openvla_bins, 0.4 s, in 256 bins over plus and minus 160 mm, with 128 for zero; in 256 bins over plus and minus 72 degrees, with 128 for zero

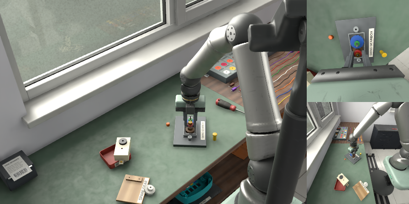R 146 81 1452, 5 79 61, 99 2 -11, 25. Base. Camera 1026, -6 -79 -61

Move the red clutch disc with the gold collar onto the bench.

122 111 114 128 128 128 46 128 128 128
